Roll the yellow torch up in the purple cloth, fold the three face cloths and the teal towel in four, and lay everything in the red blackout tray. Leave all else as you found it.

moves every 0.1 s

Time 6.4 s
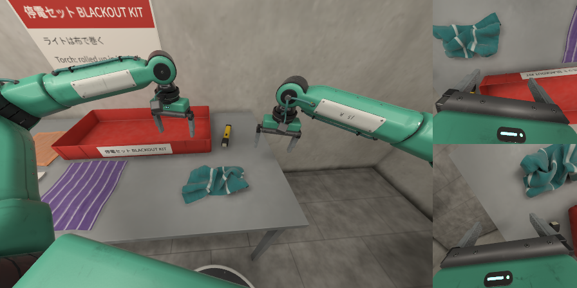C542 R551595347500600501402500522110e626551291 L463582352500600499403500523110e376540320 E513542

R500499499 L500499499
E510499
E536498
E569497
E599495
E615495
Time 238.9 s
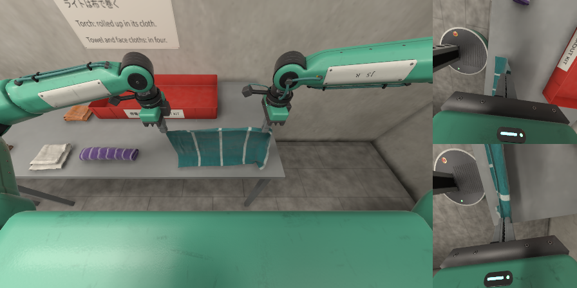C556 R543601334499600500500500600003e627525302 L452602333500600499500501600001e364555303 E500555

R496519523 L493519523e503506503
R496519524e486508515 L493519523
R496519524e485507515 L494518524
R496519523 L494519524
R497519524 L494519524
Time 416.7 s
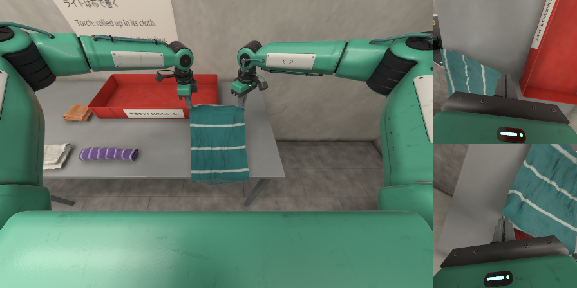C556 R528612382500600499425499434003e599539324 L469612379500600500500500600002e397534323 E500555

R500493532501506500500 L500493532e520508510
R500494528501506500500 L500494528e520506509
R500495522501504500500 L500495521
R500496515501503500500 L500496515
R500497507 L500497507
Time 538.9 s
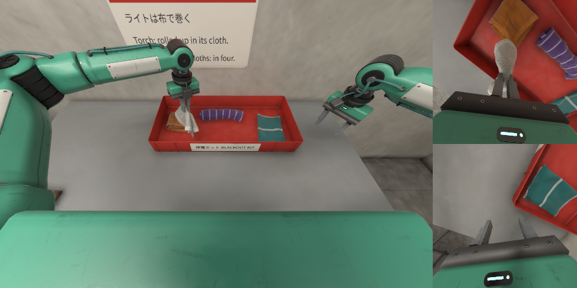C556 R602604337500600500443500582061e656548261 L466608366492600496586509550009e390547322 E500555

hold
L498499499
hold
hold
hold
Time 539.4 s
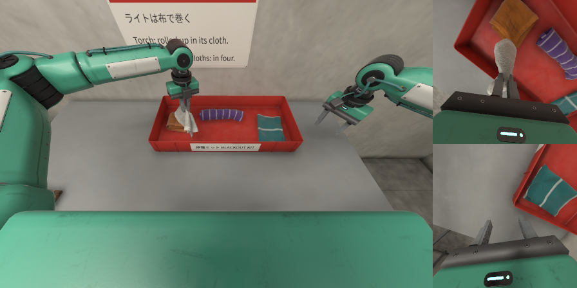C556 R602604337500600500443500582061e656548261 L466608366492600496586509550009e389547322 E500555

hold
hold
hold
hold
hold
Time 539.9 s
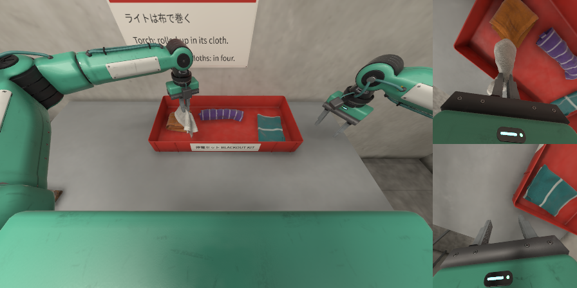C556 R602604337500600500443500582061e656548261 L466608366492600496586509550009e389547322 E500555

hold
hold
hold
hold
hold
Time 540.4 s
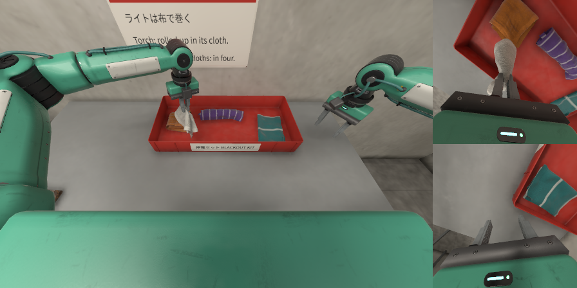C556 R602604337500600500443500582061e656548261 L466608366492600496586509550009e389547322 E500555

hold
hold
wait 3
L503505499e504500502
L507511499
L512517500500501501500
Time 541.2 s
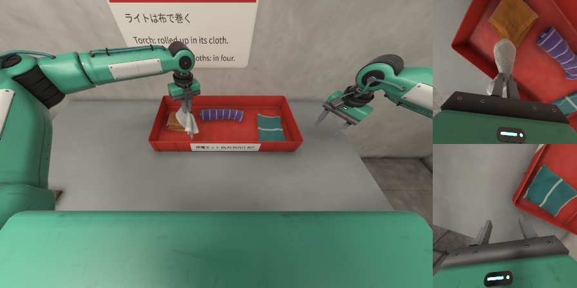C556 R602604337500600500443500582061e657548261 L468610366492600496586509550009e391547323 E500555

L515521501
L519523501499500501500
L520521501499500501500
L522517500499501502500
L524513500499501502500e530507511
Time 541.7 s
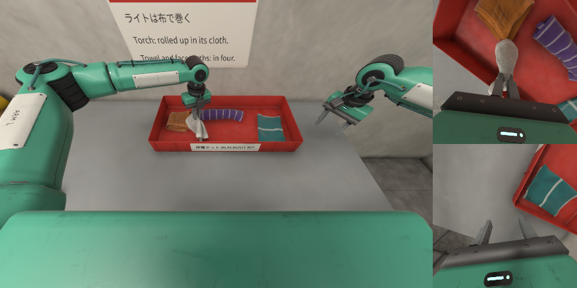C556 R602604337500600500443500582061e656548261 L478621367490599494586512550009e401553327 E500555

L527508501499500502500e531503510
L529504500499499501500e531503509
L530502499e531504508
L530501500500499500500e529504506
L529500500500498500500e531503506
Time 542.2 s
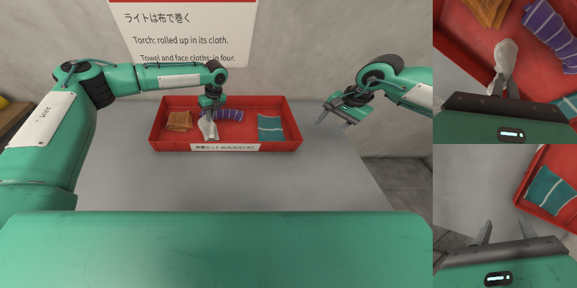C556 R602604337500600500443500582061e656548261 L493624368488599492585515551009e416555332 E500555

L529499500
L529499500500499500500
L530500500500499501500
L530500500500499501500
L529500500500499500500
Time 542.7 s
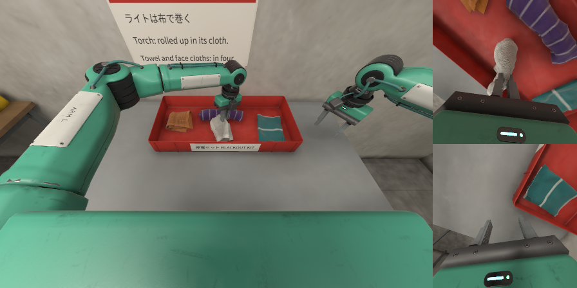C556 R602604337500600500443500582061e656548261 L508625368487599491583516553009e432557334 E500555

L526499500500498500500
L523499499e528500499
L519500499
L513500499
L506500499
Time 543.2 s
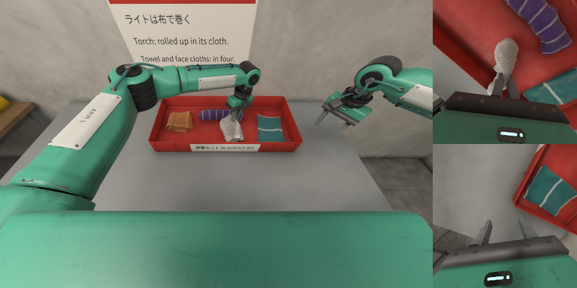C556 R602605337500600500443500582061e656548261 L521626368487599491582516555009e444558333 E500555

L501498499500499500500
hold
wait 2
L499499499
hold
hold
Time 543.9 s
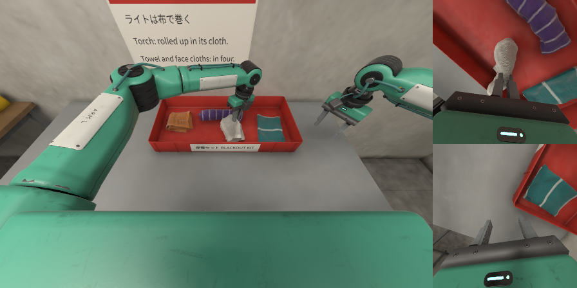C556 R602605337500600500443500582061e656548261 L521625368487599491582516555009e445558333 E500555

L501502501500499500500
L503505503500498501500
L507509506499496501500
L510512508499495501500
L511515510500494500500
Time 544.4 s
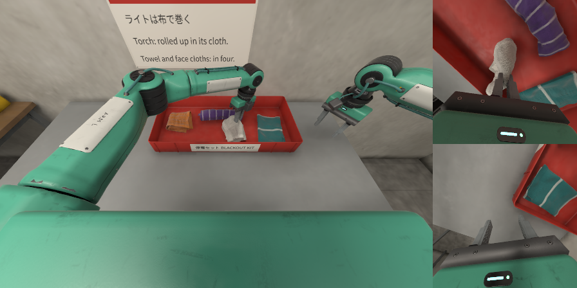C556 R602605337500600500443500582061e656548261 L525630372487598489578517560009e451561332 E500555

L511516510500494500500
L510515509500495500500
L510516508501495500500
L510517508501495500500
L510516509501495500500
